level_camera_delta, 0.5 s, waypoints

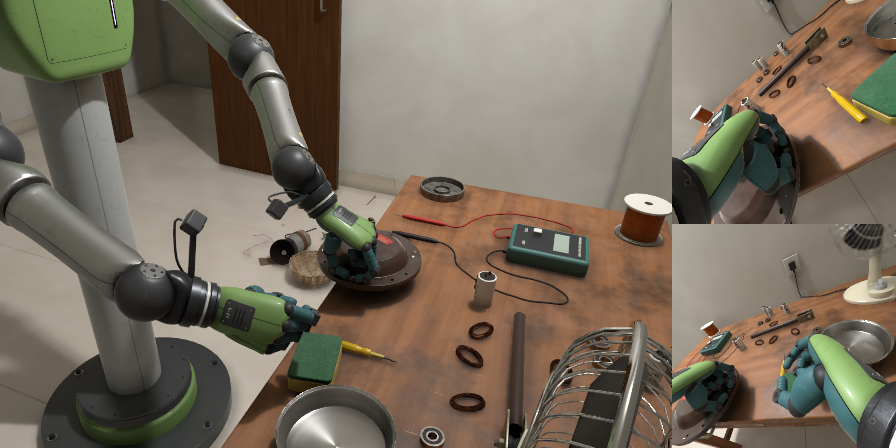R -42 497 618, 53 51 68, 80 -3 -60, 5, tips 18 33 107, 18 61 108, 6 44 74, -10 40 66, -22 39 59. L 40 555 768, 8 100 -4, -92 9 38, 4, tips 18 -31 106, 21 -58 108, 6 -43 68, -10 -41 61, -22 -40 55. Camera 1318, 1 50 87, 100 -1 0

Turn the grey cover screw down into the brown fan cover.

R500500500500500500501t500499500i500500500m500500500r500500500l500500500 L498500500500460500496t500494498i498508497m500500504r500500503l501501503
